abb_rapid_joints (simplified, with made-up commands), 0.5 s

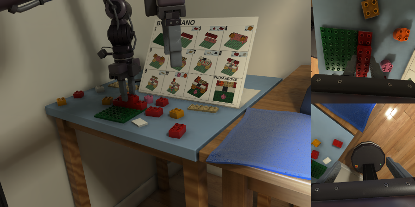R joints 4 -3 -42 99 2 -104 41, 372 43 1011, 0 0 -100, 0 -100 0, 110. L joints 39 69 -106 86 -25 -13 64, 249 424 806, 0 1 -100, 61 79 0, 31. Torso joints 946. Base. Camera 314 -541 1129, 2 94 -35, 99 -6 -9
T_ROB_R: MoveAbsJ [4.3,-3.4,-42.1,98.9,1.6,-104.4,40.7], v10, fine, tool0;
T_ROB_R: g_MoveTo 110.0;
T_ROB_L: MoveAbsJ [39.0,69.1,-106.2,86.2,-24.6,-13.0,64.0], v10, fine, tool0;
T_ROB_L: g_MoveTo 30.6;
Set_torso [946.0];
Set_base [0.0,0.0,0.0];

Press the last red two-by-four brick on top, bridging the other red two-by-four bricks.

T_ROB_R: MoveAbsJ [4.8,-3.8,-42.1,98.3,1.6,-104.6,40.7], v10, fine, tool0;
T_ROB_L: MoveAbsJ [38.1,67.3,-106.1,83.8,-23.8,-12.1,64.0], v20, fine, tool0;
T_ROB_L: g_MoveTo 0.0;
Set_torso [944.4];
